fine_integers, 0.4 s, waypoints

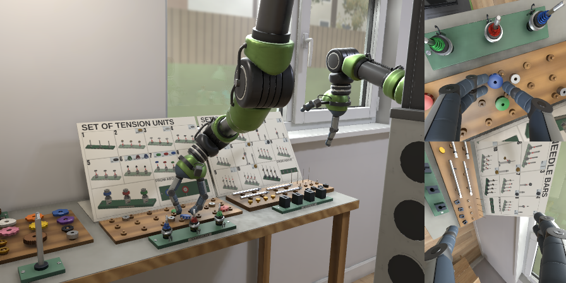R 457 -267 256, 69 -8 -72, 72 4 69, 126, tips 0 -75 146, 12 74 147, -12 74 147. L 469 220 40, -13 19 -97, 32 94 14, 23, tips 0 21 146, 12 -19 146, -12 -20 146. Base. Camera -420 669 423, 84 -50 -19, -51 -86 2
45671,-26659,25590,17424,17471,6146,12610,0,-7489,14557,1151,7370,14671,-1151,7371,14671,46942,21979,3996,-4711,-29322,-2551,2292,0,2056,14570,1151,-1922,14621,-1152,-1970,14627,0,0,0

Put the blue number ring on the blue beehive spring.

45653,-26676,25594,17422,17467,6154,12610,0,-7483,14560,1151,7360,14675,-1152,7360,14675,46934,22057,3753,-4710,-29335,-2553,1763,0,1456,14570,1151,-1522,14721,-1152,-1570,14727,18,-13,-1
